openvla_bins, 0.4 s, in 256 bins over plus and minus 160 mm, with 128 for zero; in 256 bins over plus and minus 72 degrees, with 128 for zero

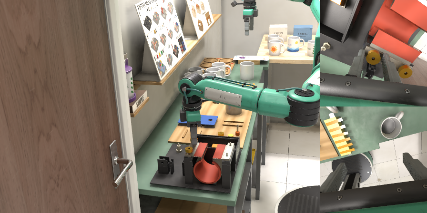R 489 -418 2265, 7 92 39, 38 -39 84, 110. L 122 116 1495, 7 92 39, 0 39 -92, 34. Base. Camera 849, -7 -92 -39

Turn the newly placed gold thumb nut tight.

128 128 128 128 128 128 255 128 128 129 123 59 98 78 128 128 128
